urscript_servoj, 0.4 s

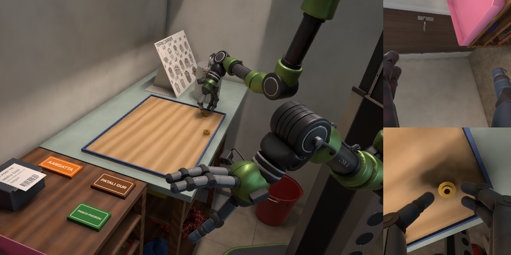R joints 70 4 89 39 -101 81, 281 -567 44, -1 0 -100, -83 -56 1, 37, tips 0 -27 145, 12 27 146, -12 27 146. L joints 11 -6 129 0 -92 0, 565 317 294, 92 19 -34, -33 -6 -94, 126, tips 0 75 145, 12 -74 147, -12 -74 147. Torso joints 718. Base. Camera 672 670 663, -22 -84 -49, -97 19 12
servoj([1.2143, 0.0753, 1.5447, 0.6832, -1.7579, 1.4198]) # right
rq_move(180) # right
set_thumb([0.000, -0.027, 0.145]) # right
set_index([0.012, 0.027, 0.146]) # right
set_middle([-0.012, 0.027, 0.146]) # right
servoj([0.1962, -0.1065, 2.2455, -0.0019, -1.6085, -0.0004]) # left
rq_move(0) # left
set_thumb([0.000, 0.075, 0.145]) # left
set_index([0.012, -0.074, 0.147]) # left
set_middle([-0.012, -0.074, 0.147]) # left
set_torso([0.718])
set_base([0.000, 0.000, 0.0000])

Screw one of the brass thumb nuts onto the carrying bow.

servoj([1.2166, 0.0789, 1.4812, 0.6826, -1.7101, 1.3776]) # right
rq_move(188) # right
set_thumb([0.000, -0.026, 0.145]) # right
set_index([0.012, 0.026, 0.146]) # right
set_middle([-0.012, 0.025, 0.146]) # right
set_base([0.000, 0.000, 0.0002])
